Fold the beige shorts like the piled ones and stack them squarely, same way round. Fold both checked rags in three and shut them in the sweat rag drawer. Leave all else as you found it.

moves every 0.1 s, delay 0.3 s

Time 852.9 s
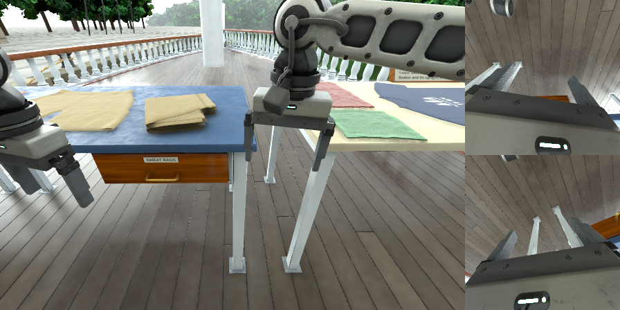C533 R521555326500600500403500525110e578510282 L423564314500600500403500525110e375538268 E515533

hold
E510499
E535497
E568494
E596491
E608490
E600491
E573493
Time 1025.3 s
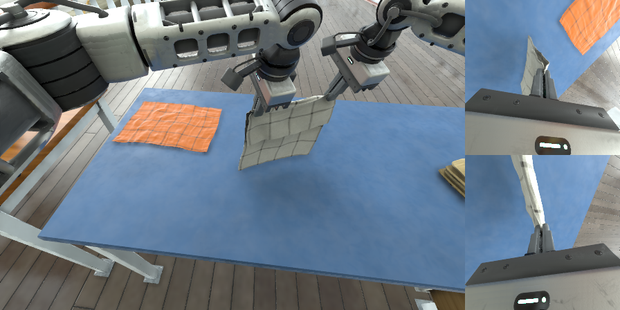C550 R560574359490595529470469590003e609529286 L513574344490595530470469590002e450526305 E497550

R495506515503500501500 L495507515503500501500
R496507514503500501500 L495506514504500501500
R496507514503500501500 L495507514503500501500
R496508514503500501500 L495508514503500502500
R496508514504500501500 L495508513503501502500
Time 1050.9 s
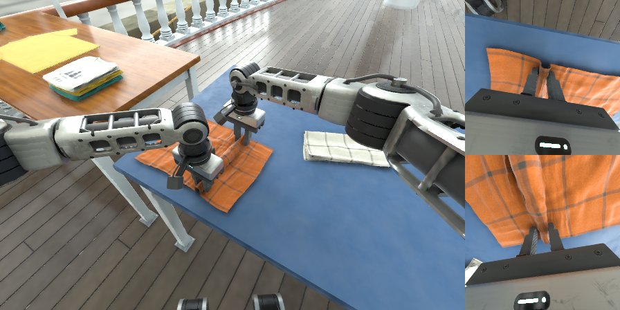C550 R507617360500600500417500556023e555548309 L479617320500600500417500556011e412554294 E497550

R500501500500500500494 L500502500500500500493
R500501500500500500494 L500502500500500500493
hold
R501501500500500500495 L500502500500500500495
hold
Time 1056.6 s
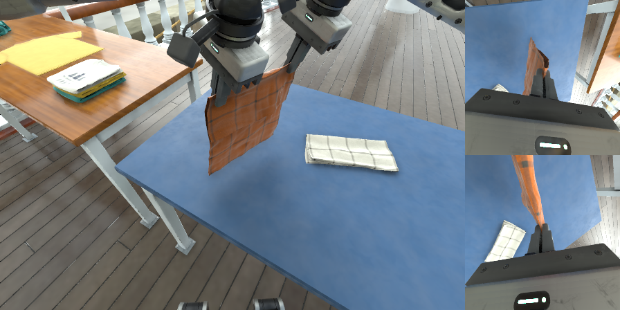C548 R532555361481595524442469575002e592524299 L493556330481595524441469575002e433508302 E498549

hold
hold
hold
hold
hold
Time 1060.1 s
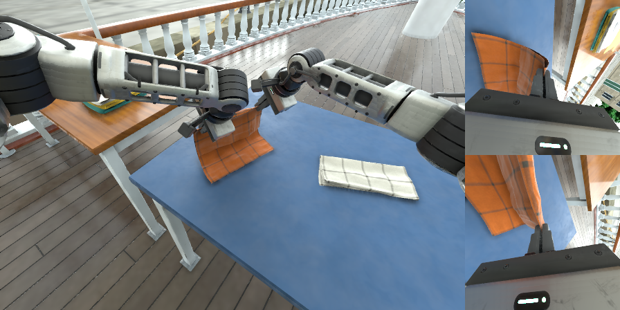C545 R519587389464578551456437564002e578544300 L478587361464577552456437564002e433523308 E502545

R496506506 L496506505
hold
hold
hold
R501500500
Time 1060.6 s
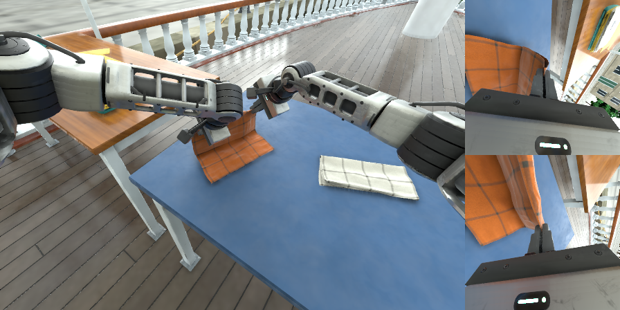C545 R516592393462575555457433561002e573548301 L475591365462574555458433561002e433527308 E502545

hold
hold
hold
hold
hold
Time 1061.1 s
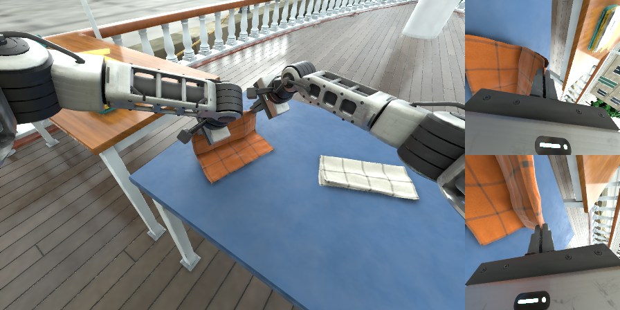C545 R516591393462575555457433561002e573548301 L475591365462574555458433561002e433527308 E502545

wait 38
R502501497501501501500 L502502497
R504503493 L504504494
R505505491 L505505492501500501500
R505506492501500500500 L504505491e506499501
R505506492 L505506491
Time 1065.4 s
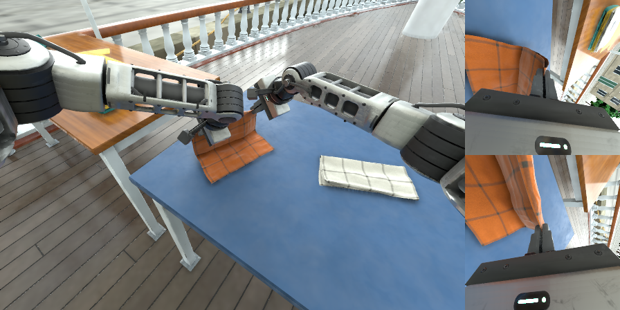C545 R516592392462574556458433561002e574548300 L476592364462574555458433561002e433527308 E502545

R505506491501500501500 L505506491
R505508491 L505508491501500501500
R506509491501500501500 L506510490
R506510490 L506511489501500501500
R506512489501500501500 L506511489501500501500
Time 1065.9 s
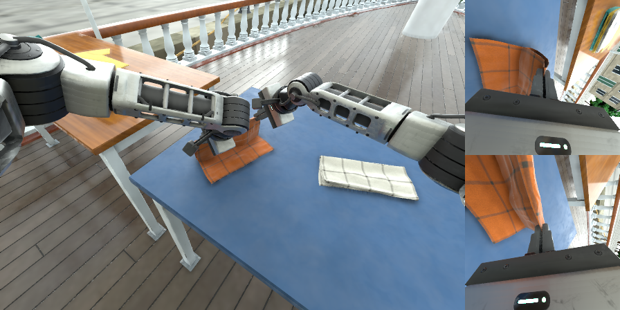C545 R519595387461573557459431560002e581551297 L478595360461573556458432560002e435528308 E502545

R506513490 L506512489501500501500
R506513490501500500500 L506513490
R506512490501500500500 L506512491501500501500
R505511491501500501500 L505511491
R505510492 L504510492501500500500
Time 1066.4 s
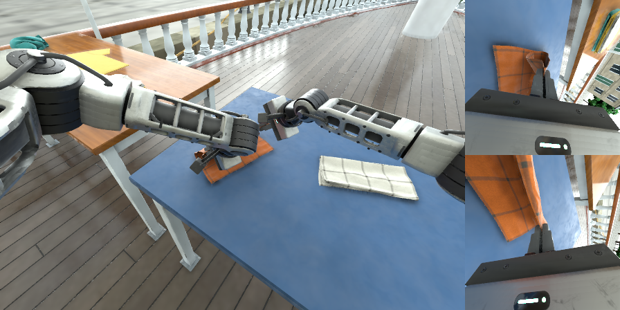C545 R522602382461571558460430559002e587554293 L482602354460572557460430559002e439532309 E502545

R504509493 L504509493501500500500
R504509493501500500500 L504509493
R504509494 L504508493
R503508494 L503507494
R503507494500500501500 L503508494501500501500
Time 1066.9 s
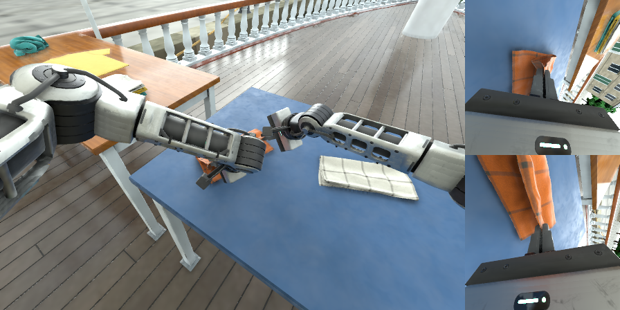C545 R525607377460570559460429558002e592557290 L484607349460571558460429558002e442536309 E502545

R503507495 L503508494
R503507495 L503507495
R502507495501500500500 L502506496
R502506496 L502506496e506500500
L501504497e504499500
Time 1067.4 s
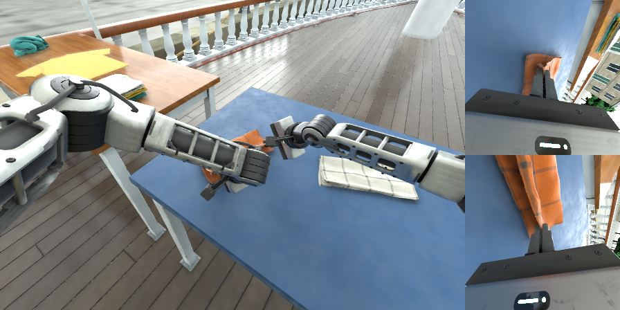C545 R527612374459570559461428558002e594559287 L486612346459570559461428557002e445539308 E502545

hold
R500500500
hold
hold
hold
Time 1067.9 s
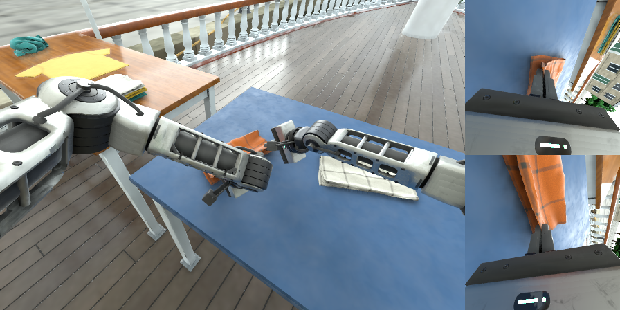C545 R528614373459569560461428557002e595561286 L487614345459570559461428557002e447540308 E502545

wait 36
R500500500500500500510 L500499500501500500510
R500499500500500500516 L500499500501500500516
L500499499
R501499499500499500500 L501499499
R502498498 L502499498
R503498496 L504498496
R504498493499500500500 L505498493499500500500
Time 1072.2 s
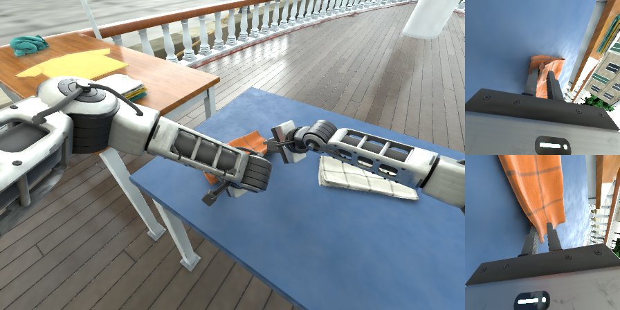C545 R528614372460569560461428557018e595561286 L487613344459569560461428557018e446540308 E502545

R506499491 L506498490
R507498490 L507498489
R507498489500500499500 L508498489
R507498490499500499500 L507497490499500499500
R506497491499500499504 L506497491499500499504
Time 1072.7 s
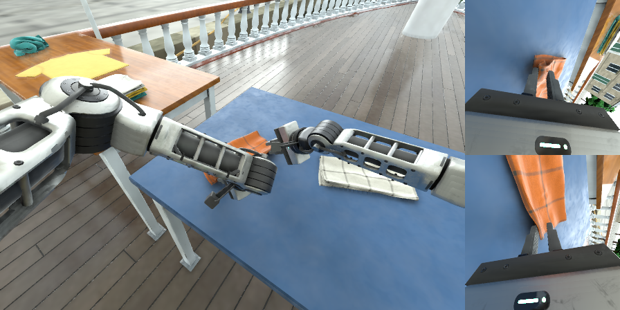C545 R530613370459570559460428558018e598560284 L489612341459570559460428557018e448540308 E502545

R505492493497500498500 L505493493497500498500
R503487494495500497504 L505488494495500497504
R502483495494500497500 L504482495495500496500
R503481495494500496504 L503480495495500496504
R503481496495500496500 L503481496494500496500
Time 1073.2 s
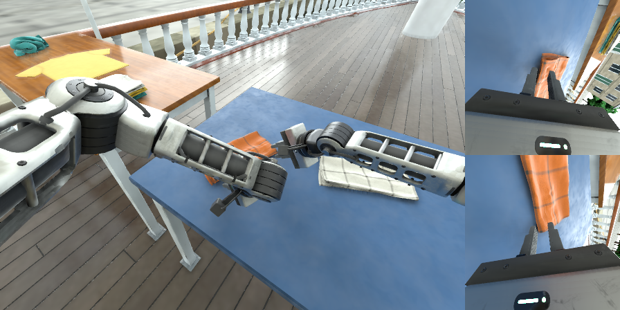C545 R533610364461572557459431559022e603558281 L493610336461572557459431559022e449540308 E502545

R504484496494501497500 L502484497494501497500
R505489496493506499500 L500489499494504499500
R506492496492512502503 L499493501493508500503
R507494496491515503500 L498494502492510501500
R509494496491516503500e499498502 L497494503492510501500e489490500
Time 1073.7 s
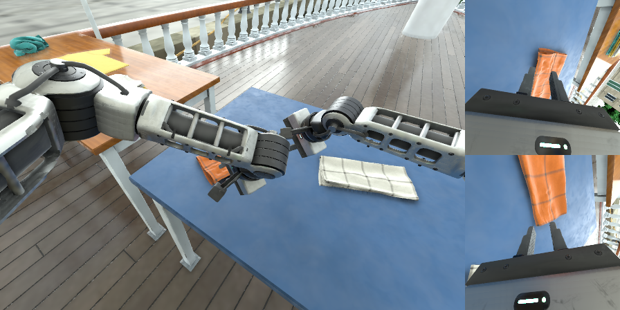C545 R535601362466580549455440567030e604551283 L494600334467580549455440566030e444534309 E502545

R509495496492516503500e500495502 L496495503493510501500
R510496495492515503500 L495496504493510501500
R511496495491515503500 L494496504492510500500
R512496496491516503504 L494496506492510501504
R512496496491515503500 L494496506493510501500
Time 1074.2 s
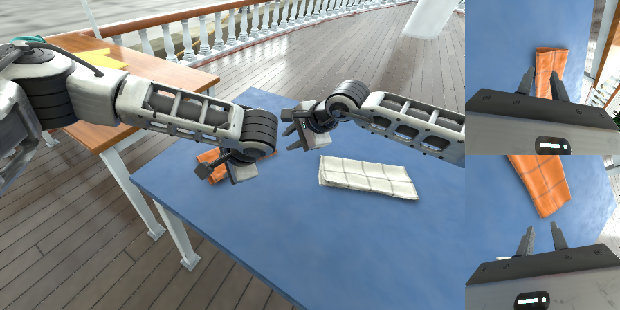C545 R539597359475586544478451584033e604549284 L493597335474586543469450581033e438529309 E502545

R512497496491515503500 L494496505493510501500
R512497496492515502500 L493497505493510501500
R512497496492515502500 L493498506492510501500
R512498496491516503500 L494498506492510500500
R511499496491516503503 L495499505493511500503
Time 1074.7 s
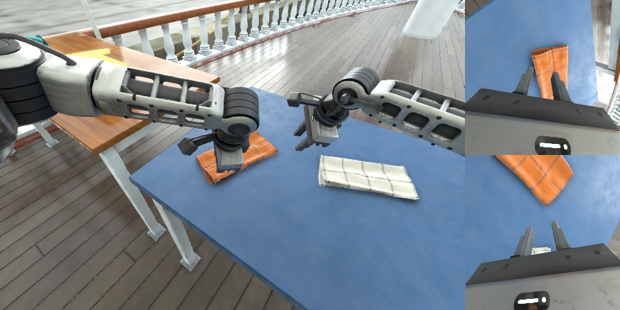C545 R546595357481592535508466594037e604546284 L490594338480592535486462592037e431527308 E502545

R510499497491515503500 L494499505493510501500
R509499497492515503500 L495500505493510501500
R509500497494516502500 L496500505494511501500
R510501498496517501500 L496500504496511500500
R509501498496517500500 L496501504497511499500
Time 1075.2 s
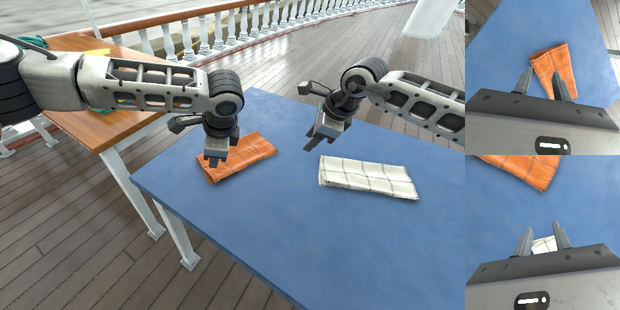C545 R552594355485596524537483591040e604545284 L486593340485596524506476597040e427527307 E502545

R509501497496517500500 L496501504497511499500
R509501498496517500500 L496501505496511500500
R509502498496517500500 L496502505496511500500e497498499
R508503498497517500500 L497503505497511499500
R508503498497517500500 L497502505497511499500
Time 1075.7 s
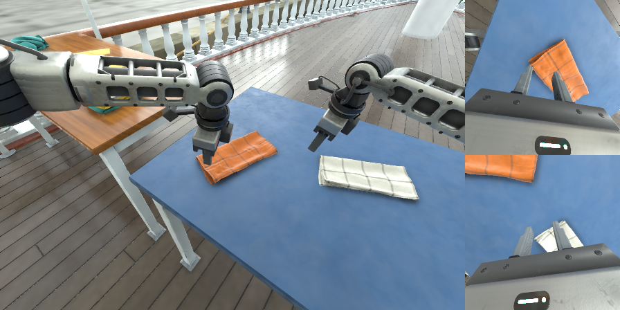C545 R557594353490598519564492576040e604545284 L484594343489598519526484595040e424528306 E502545

R509503497496517500500 L498503505497511499500
R509503498496517500500 L497503505497511500500
R508504498496517500500 L497504505496511500500
R508504498496517500500 L497504505496511499500
R508505499497517500500 L498505505497512499500
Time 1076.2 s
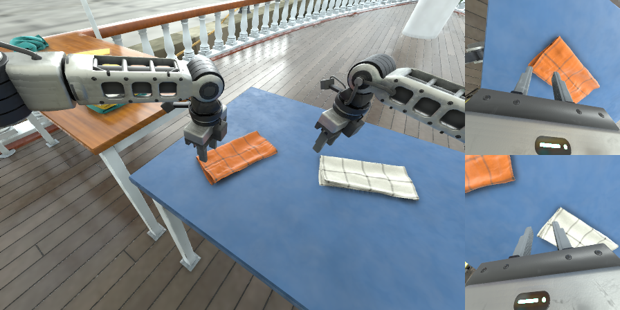C545 R562595352495599515586496551040e604545284 L482595346494599514546490588040e422529306 E502545

R507505499497517500500 L498505505497511500500
R507506499496517501500 L498505506497511500500
R508506499496517501503 L498506506497511499503
R508506499496517500500 L498507505496511499500
R507506499497517500500 L498507505496511500500
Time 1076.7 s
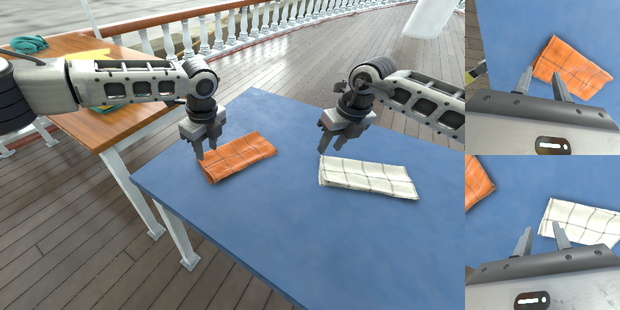C545 R566597351499600509598499520040e604546284 L481597349497600508564495577040e422531306 E502545

R507507499497517500500 L499507506497511500500
R507507499497516500500 L499507505497511499500
R504504500498510500500 L499504503
L499501501500502500500
R500500500
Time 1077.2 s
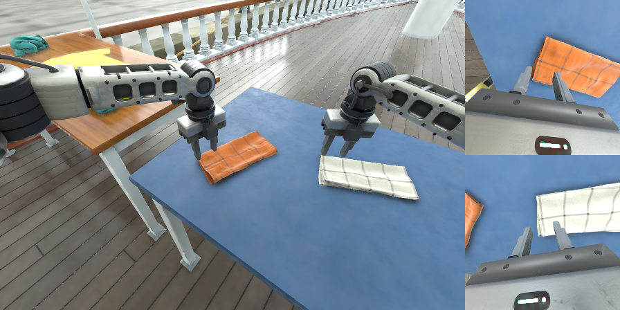C545 R571601351500600502599500487043e603547285 L480601352499600502579499561043e425534306 E502545

hold
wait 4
R499500500
hold
hold
hold
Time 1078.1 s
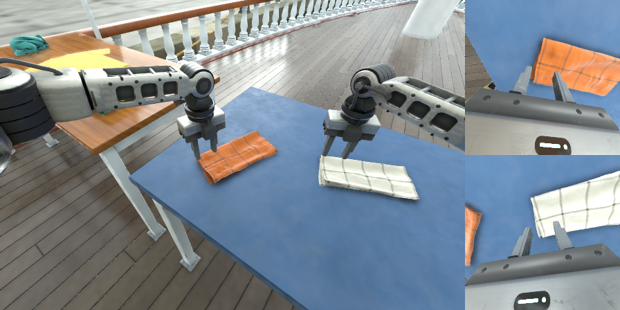C545 R571602351500600500598500479043e602548285 L480602352500600501582500557043e425535307 E502545

R500512500 L500511500
R499523501 L500522500e506508502
R498525501499501500500 L501525500499500500500
R498521500 L500521500
R500517499 L499518500
R500513500 L500514500
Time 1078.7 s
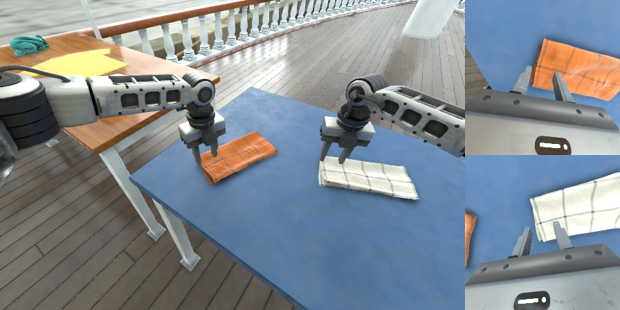C545 R571609351500600500598500479043e601550285 L480608352500600500582500557043e426537307 E502545

R500510500 L501510501
R500507500 L500507500
R500505501 L500505500
R499504500 L500504500
R500503500 L500503500
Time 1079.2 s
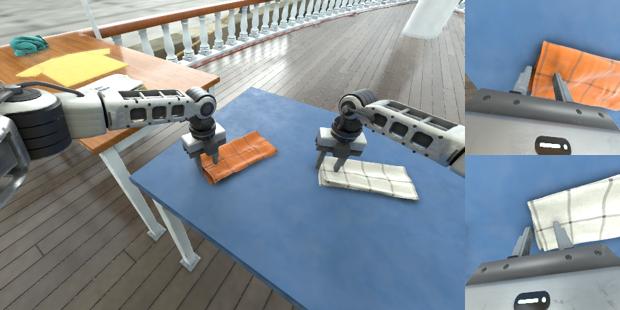C545 R571617351500600499598500478043e600553285 L480617353500600500582500557043e428542306 E502545

R500502500 L500502500
R500502500
hold
hold
L500502500
R500503500500500500494 L500502500500500500494
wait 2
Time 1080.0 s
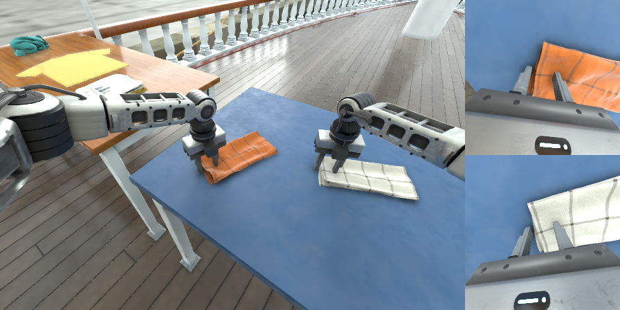C545 R571618351500600500598500478043e599554286 L480618353500600500582500557043e428543307 E502545

hold
R500503500500500501493 L499502500499500501494
hold
hold
hold
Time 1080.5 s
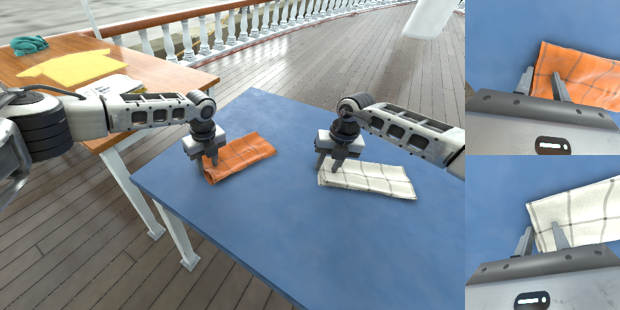C545 R571618351501600500598499478030e599554286 L480618353500600500582499557031e428543307 E502545

R500503500500500500496 L499502499500500500495
hold
hold
L500502500
R499503499500500501494 L500502500499500501495
hold
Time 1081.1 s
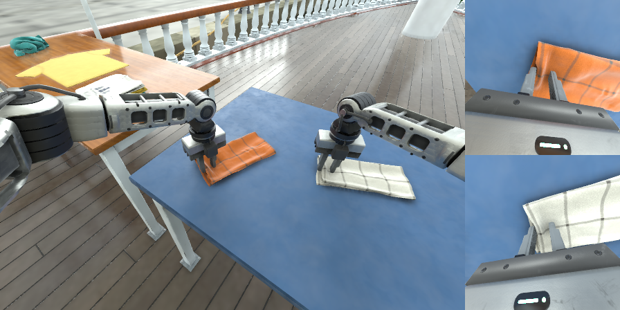C545 R571618351501600500598499478026e599554286 L480618353500600500582499557026e428543307 E502545

hold
hold
R500503500499500500497 L499502500500500500496
hold
hold
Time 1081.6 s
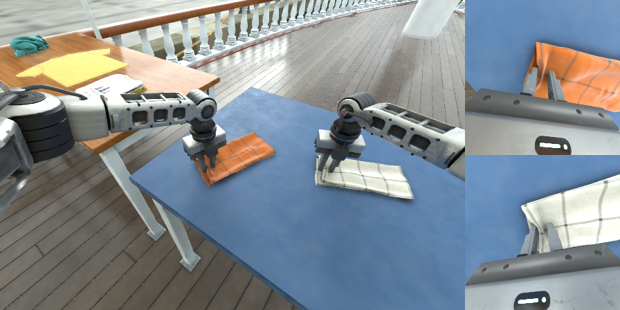C545 R571618351500600500598500478020e600554285 L480618353500600500583500556021e428543307 E502545

hold
R499503500500500501495 L499502500499500500496
hold
hold
L500502500500499501500
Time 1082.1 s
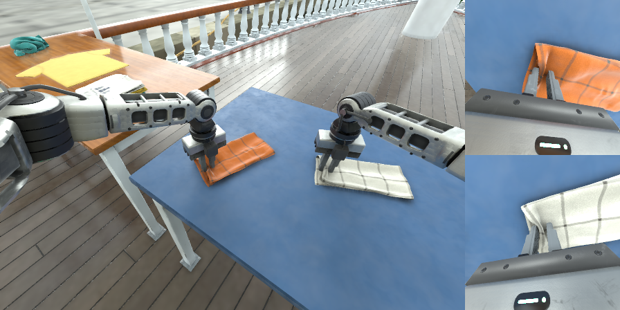C545 R571618351500600500597499478013e599554286 L480618353500600500583500556013e428543307 E502545

R500503500500500500494 L500502500500499501493
R500503500500500500494 L499502499500500500493
R500503499500500500495
R500503499500500501495
L500502500
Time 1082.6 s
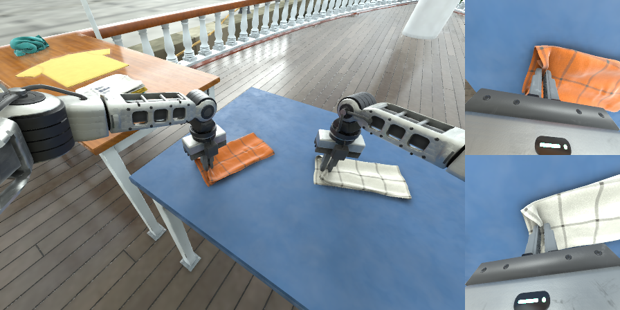C545 R571618351500600500597500478009e599554286 L480618353500600500582500557006e428543307 E502545

R501503500499500500500 L500502500499500501490
hold
hold
L499502500500500500500
hold
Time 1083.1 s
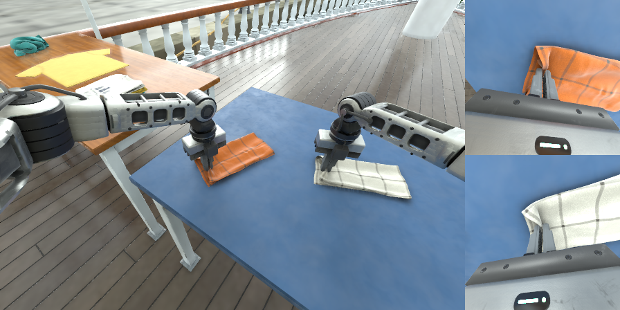C545 R571618351500600500598500478005e599554286 L480618353500600500582500557004e428543307 E502545

L500502500
R501503499
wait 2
R501500499 L500499500
R503497499 L501496501
R504492499500500500500 L503491502
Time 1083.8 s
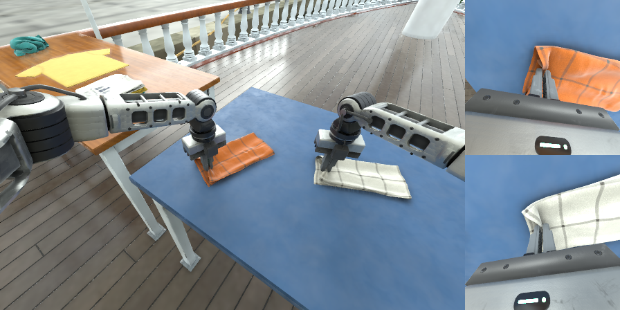C545 R571618351500600500598500478005e599554286 L480618353500600500582500557004e428543307 E502545

R505487499 L504487503
R505483499 L505483503
R506480499 L506481504
R509476498502500499500 L507476505502500500500
R511471498503500498500 L509470507503500499500e503482502
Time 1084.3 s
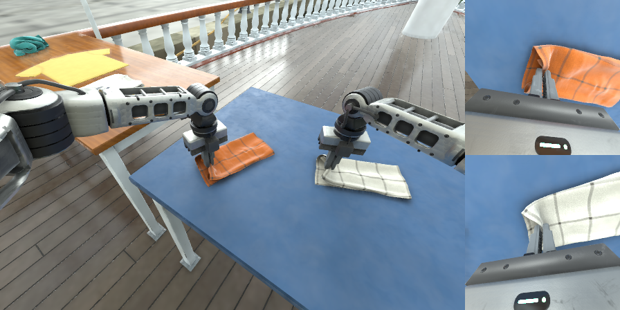C545 R572614350500600500598500478004e601553285 L481613354500600500582500557004e429542307 E502545

R514463497504500498500 L511463508504500498500e503479502
R515458497504500498500 L513459509504500498500e504480502
R515457496504500498500 L513457509504500498500e505480500
R514457497504500499500 L512457508504500498500e506478500
R512458497503500499500 L511457507504500498500
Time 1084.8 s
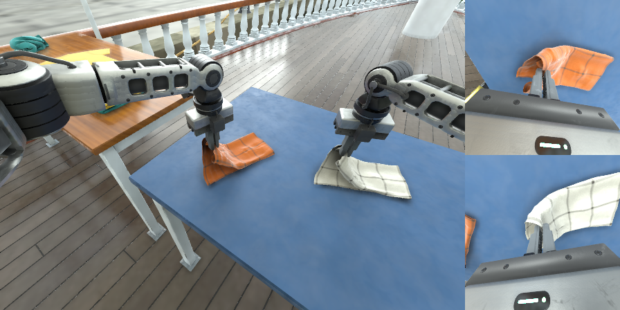C545 R578597349503600505598499478004e607546282 L486597357502600505582495557004e430534308 E502545

R511458498503500498500 L509457506504500498500
R509458498504500497500 L508458506504500498500
R508459498504500498500 L507460505504500498500
R506467499504500498500 L506467504504500498500
R504476499504499498500 L504476503504500498500
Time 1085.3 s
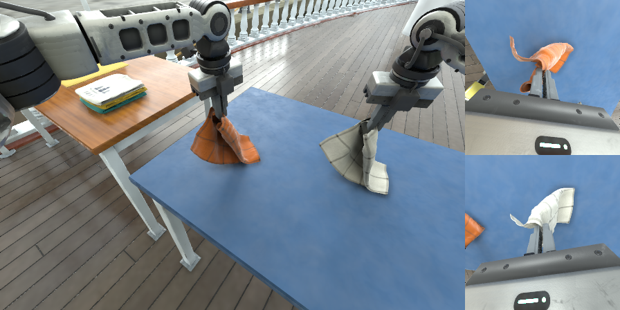C545 R585573348506599512597497478004e612537278 L492573361506599512582488556004e433522308 E502545

R502485500502493497500 L501485501503497498500
R501491500500488496500 L499491500502494498500
R499494500500485496500 L499494500501493498500e497493498
R498495499500485496500 L499495499501492498500
R497495498500485496500 L499495499501492498500
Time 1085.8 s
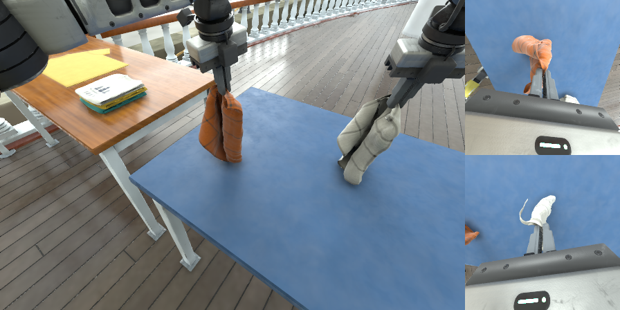C545 R588559347509598519599493485004e613531277 L494558363509598519580481558004e434516307 E502545

R496495498500485496500 L498495499501493498500
R495495498500485497500 L497495498501493498500
R495495497500484497500 L497495497501492498500
R494495497500484496500 L496496496500492498500
R493496497500485496500 L495496496500493498500
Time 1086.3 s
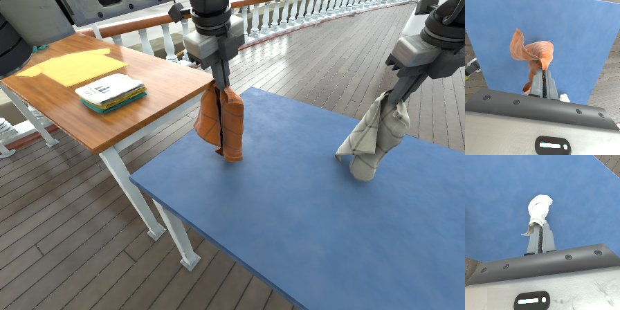C545 R586556346511597522598486513004e613530276 L493555362510597522570477568004e432513306 E502545

R491497496500485496500 L495496496501493499500
R491497495500485496500 L495497495501492499500
R490497495500485496500e500495500 L493497494501492498500
R489497496499485497500 L492497494501493498500
R488497496499485497500 L492498494500493498500
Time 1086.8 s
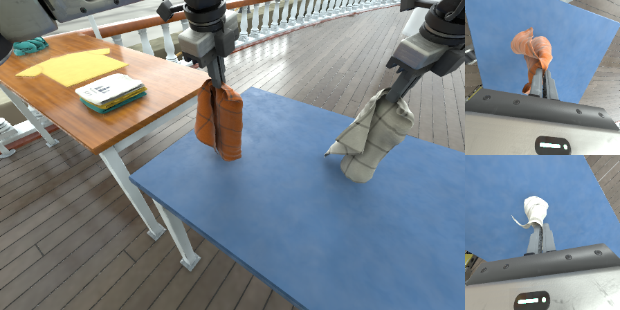C545 R582554344512596525589479541004e614529276 L491553360509596525559474576004e428512305 E502545

R487498495500485496500 L492499493500492498500
R485498495500485496500 L490497492501492498500
R484498495500485496500 L489497491501493498500
R483498495500484496500 L489498491501493498500
R483498494500484496500 L488499491500492499500
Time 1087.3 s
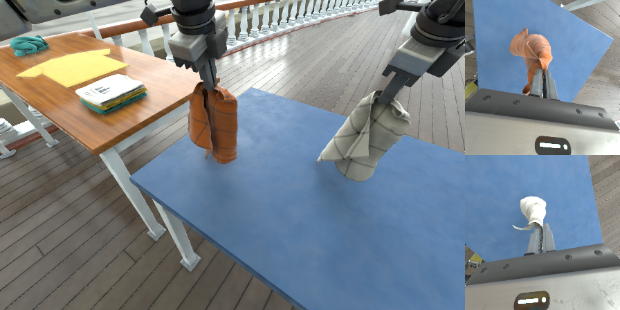C545 R576553342511595528571473564004e613529276 L486553356509596528546471584004e422511303 E502545

R481498494500485497500 L487499490500492499500
R479499494500485497500 L486499488501492498500
R477500494500485496500 L484499488501493498500
R477499494500485496500e493493507 L483499487500493498500
R476499494499485496500e493487506 L483500486500492498500
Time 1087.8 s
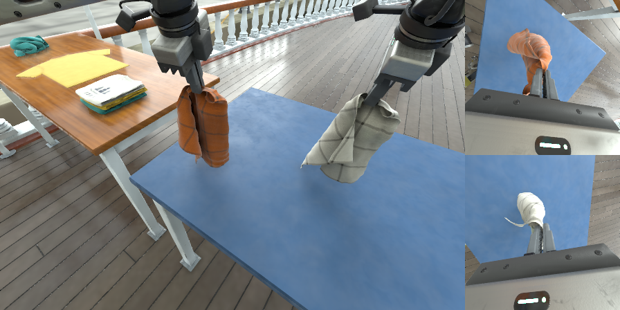C545 R566552339509595531547468582004e612528278 L480552351508595531533469589004e414511300 E502545

R476500494499486496500e492490507 L484500487501493499500e483498488
R485500497500491498500 L489500492501496499500
R495500499
R500500500
hold
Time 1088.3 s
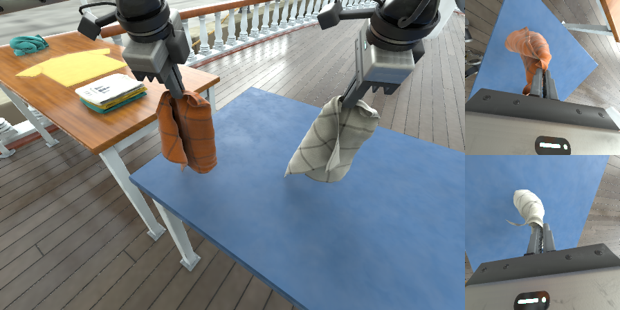C545 R553551335508594533521466592004e608523282 L471551344507594534520466592004e404510294 E502545

hold
hold
hold
hold
hold
